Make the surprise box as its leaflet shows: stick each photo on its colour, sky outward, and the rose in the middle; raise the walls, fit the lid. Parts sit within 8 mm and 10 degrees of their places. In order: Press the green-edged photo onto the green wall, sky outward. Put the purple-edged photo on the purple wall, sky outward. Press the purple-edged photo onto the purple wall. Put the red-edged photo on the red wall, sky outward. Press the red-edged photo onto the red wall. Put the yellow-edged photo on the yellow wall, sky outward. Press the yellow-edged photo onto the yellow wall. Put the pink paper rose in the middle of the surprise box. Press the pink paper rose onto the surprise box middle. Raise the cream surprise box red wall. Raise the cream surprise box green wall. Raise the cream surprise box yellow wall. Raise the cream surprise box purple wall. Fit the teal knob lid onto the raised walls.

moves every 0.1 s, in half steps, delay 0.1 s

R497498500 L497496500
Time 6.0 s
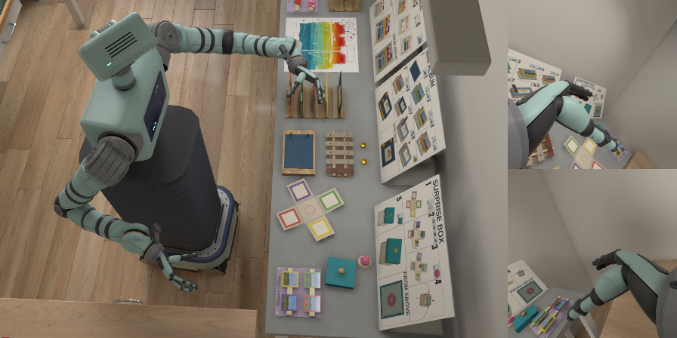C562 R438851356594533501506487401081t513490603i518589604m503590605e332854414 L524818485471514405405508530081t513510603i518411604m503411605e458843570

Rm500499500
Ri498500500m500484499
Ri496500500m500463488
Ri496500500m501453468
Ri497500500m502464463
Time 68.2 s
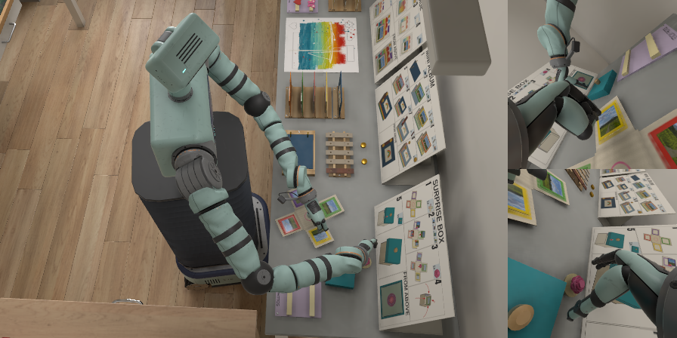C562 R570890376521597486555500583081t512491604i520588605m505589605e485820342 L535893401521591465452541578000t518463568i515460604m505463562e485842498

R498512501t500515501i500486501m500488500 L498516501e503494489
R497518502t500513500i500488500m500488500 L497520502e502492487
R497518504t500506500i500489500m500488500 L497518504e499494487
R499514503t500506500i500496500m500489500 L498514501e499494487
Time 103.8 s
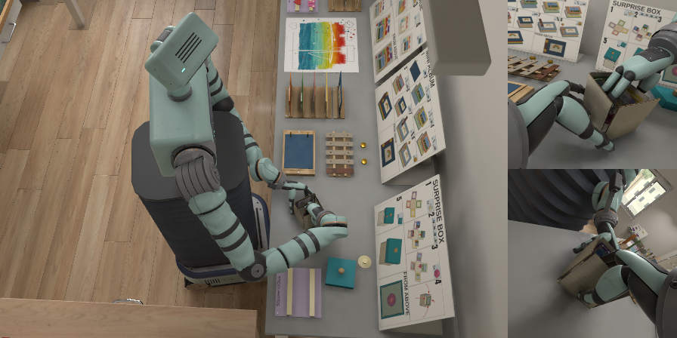C562 R529895413496599510462489592031t513517605i520561605m506561605e480840355 L524896424530558424408497461052t509508603i517414604m506474577e452861512

Lm499499502
Rm499500500 Lt501498500
Lt503495501i500503501
Rt500503499 Lt505495501i501508502
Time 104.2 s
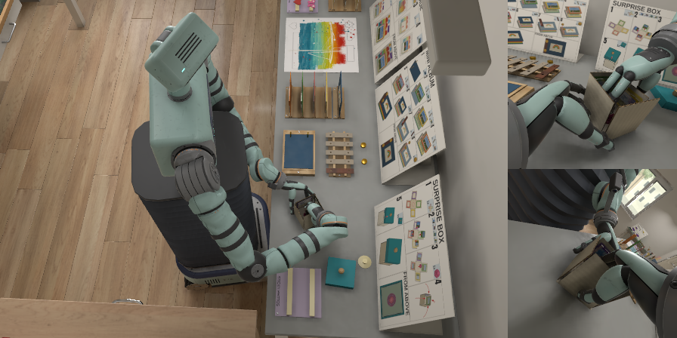C562 R529895413496599510462489592031t513518605i520561605m505561605e480840355 L524896424530558424408497461051t509507604i517414604m505473579e452861512

Lt505493501m500500499
Ri501500500m501500500 Lt504492501
Ri501499500 Lt503490501m501501498
L497496499498500501500t502487501i500506501
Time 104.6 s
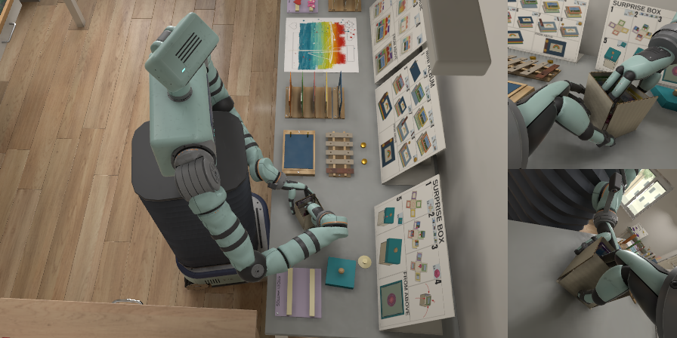C562 R529895413496599510462489592031t513518604i520561605m505561605e480840355 L524896424530558424408497461048t513504604i519414604m505473578e452861512

Lt502485501
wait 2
Ri500499500
hold
Ri499499500
hold
R497494502
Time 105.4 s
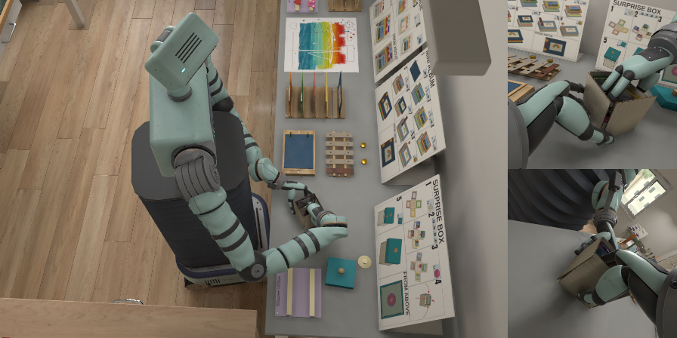C562 R529895413496599510462489592031t513518604i520561605m506561605e480840356 L523896424530557424408496461046t512501604i519412603m506474577e451861512

R497484502
R499466503
R499444503t501504500i500501500
R497430499500502500500t501502500e503484485
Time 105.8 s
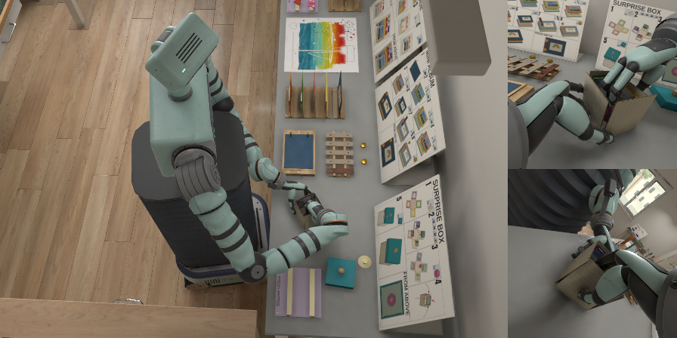C562 R529890414496599510462489592029t512519604i520560605m506561605e480839354 L524896424530557424408496461045t513501604i519412603m506474577e452861512

R500430496499506503500t500499500e501486486 L498498501
R506442485498518505500t500498500
R515468466497540511500t500498500
R522488449495558516500
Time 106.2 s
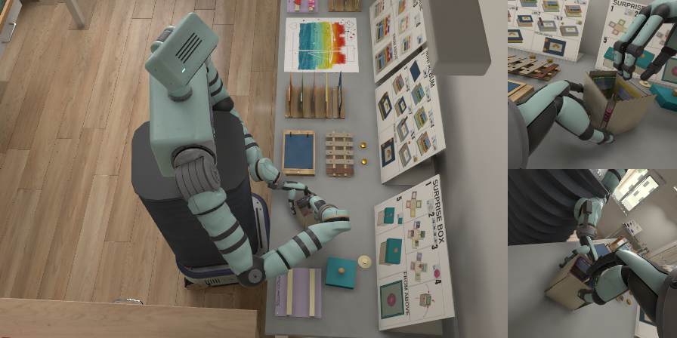C562 R531877411495599509472490595029t513519604i520561605m506561605e480836351 L524896424530557424408496461045t513501604i519412603m506474577e452861512

R527498437496570521500
R528500432497576523500
R528496432500576521500
R528496432503576521500e462518501
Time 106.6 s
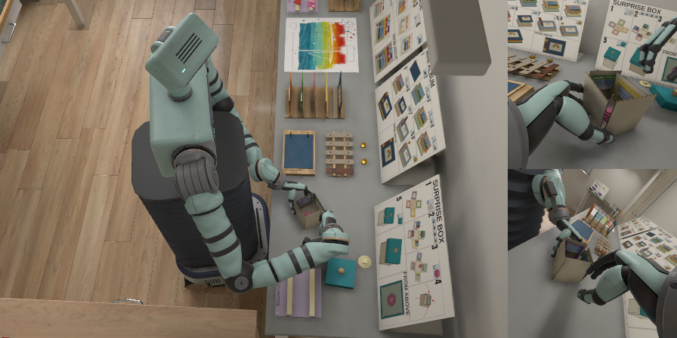C562 R537876397484598513527492596030t513518604i520561605m506561605e472837347 L524896424530557424408496461045t513501604i519412603m506474577e452861512

R529498429505578520500
R527504430508578518500
R526510428512578516500
R524518429515576515500
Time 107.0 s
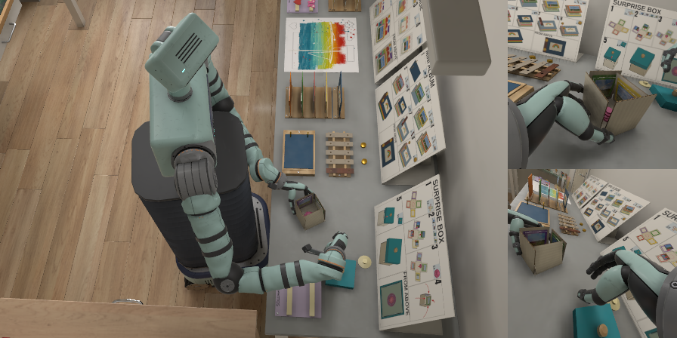C562 R543877382481594529576495565030t513518604i520561605m506561605e464841348 L524896424530557424408496461045t513501604i519412603m506474577e452861512

R524526432516576512500
R521530440515568510500
R515524457510548506500
R507514476505530504500
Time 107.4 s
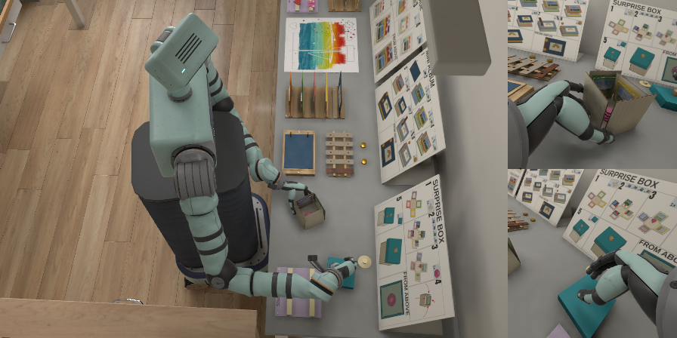C562 R549883368492587548598499517030t513518604i520561605m506561605e458847353 L524896424530557424408496461045t513501604i519412603m506474577e452861512

R501504490501514502500
hold
hold
hold
hold
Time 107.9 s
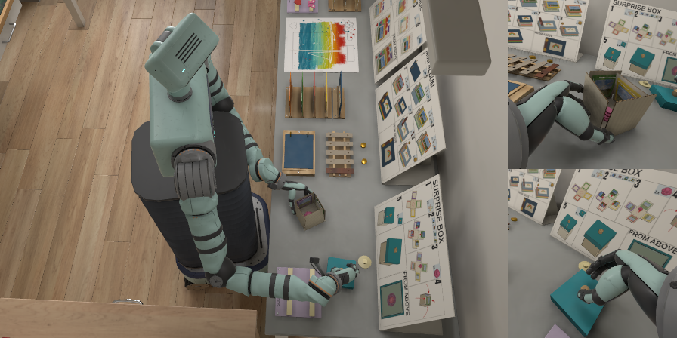C562 R550884365496587550600500508030t513518604i520561605m506561605e457848354 L524896424530557424408496461045t513501604i519412603m506474577e452861512

Lt499493501i499507502m500497505
Lt498490501i498507502
Lt497489501m499497505
Lt497487501m499496505
Lt498485500m499497505
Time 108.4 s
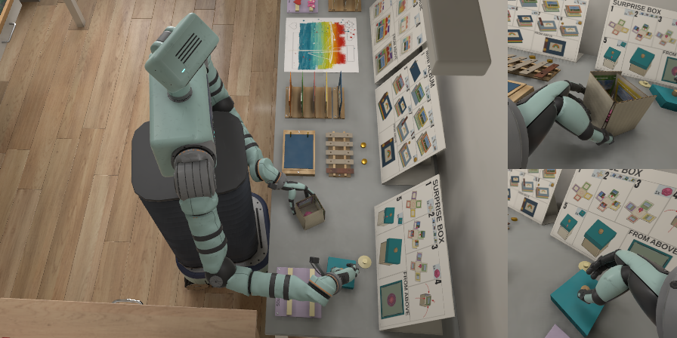C562 R550884365496587550600500508030t513518604i520561605m506561605e457848354 L524896424530557424408496461047t512501604i518412603m506472581e452861512

Lt499485500
hold
hold
hold
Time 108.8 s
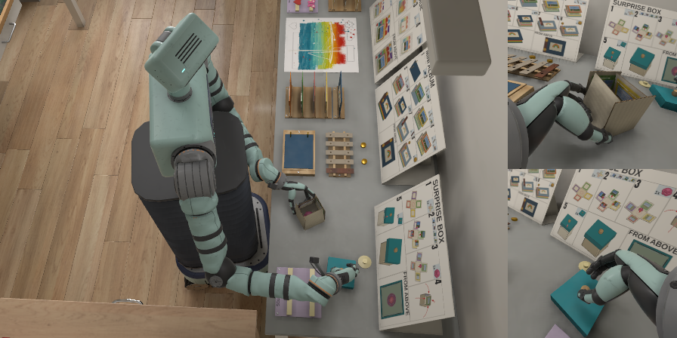C562 R550884365496587550600500508030t513518604i520561605m506561605e457848354 L524896424530557424408496461047t511500604i518411603m505469585e452861512

R499502503t500498500i500501500m500502500
R499508503
R498514501
R498520501
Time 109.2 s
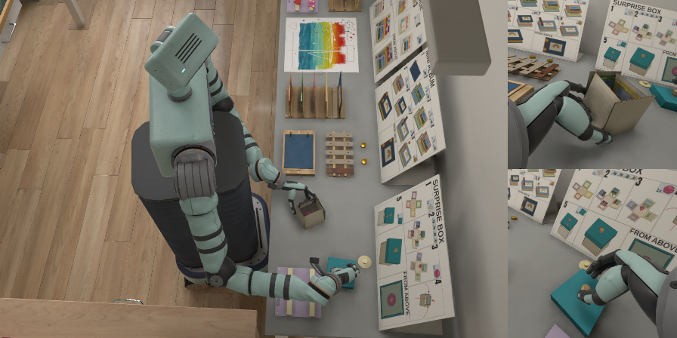C562 R550886366496587550600500508033t513517604i520562605m506562605e457849355 L524896424530557424408496461047t511500604i518410603m505469585e452861512

R498520501
R498518501
R498514501
R498508501
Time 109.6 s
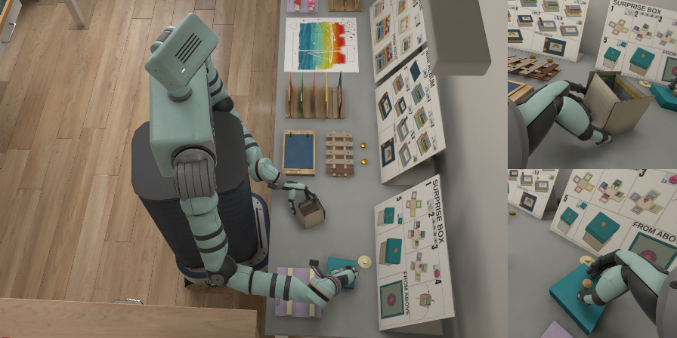C562 R550891365496587550600500508033t512516604i520562605m506563605e458850356 L524896424530557424408496461047t511500604i518410603m505469585e452861512

hold
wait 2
Rt500505500i500495500m500495500
Rt500511500i500489500m500489500
Rt500512500i500488500m500488500
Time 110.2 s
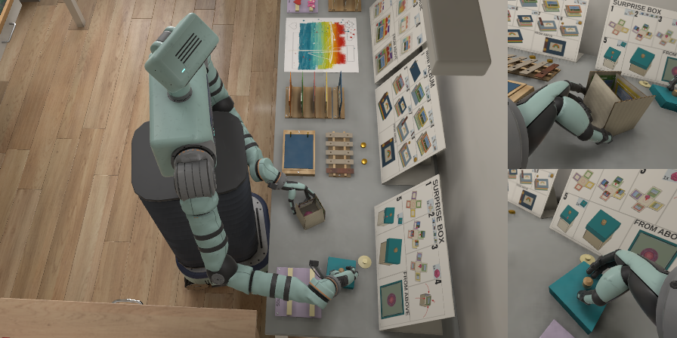C562 R550892365496587550600500508029t513519604i520560605m506560605e458850357 L524896424530557424408496461047t511500604i518410603m505469585e452861512

Rt500501500i500499500m500499500
Rt501505499i500498499m499498499
Rt501509497i499497498m499496498
R499494503t501511497i499494499m500494498
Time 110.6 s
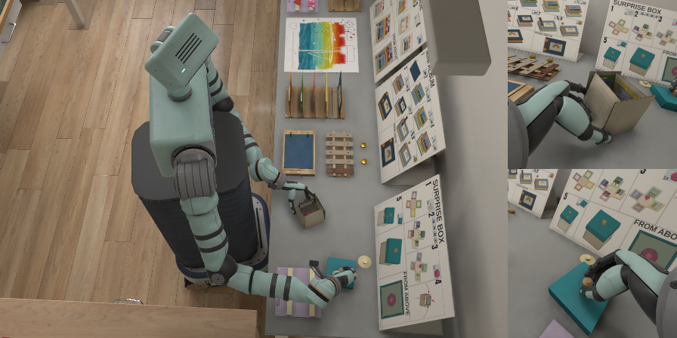C562 R550892365496587550600500508017t513525604i520554605m506554605e458850357 L524896424530557424408496461047t511500604i518410603m505469585e452861512

R499490503
R498476501e498500501
R497456502
R496440509500498500500
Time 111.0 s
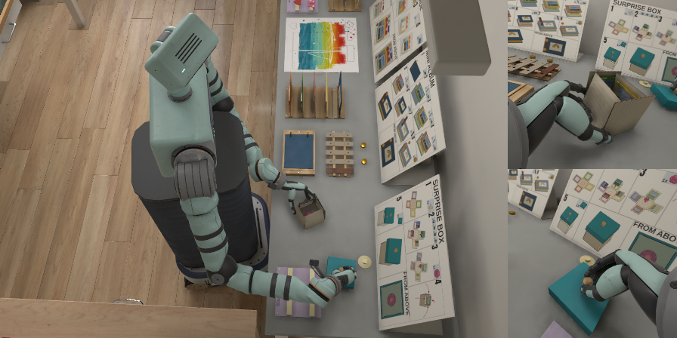C562 R550889365496587550600500508012t513527604i519552605m506552605e458850357 L524896424530557424408496461047t511500604i518410603m505469585e452861512

R491430521500494500500
R482426542502486499500
R473428566502478499500
R465440586500472500500
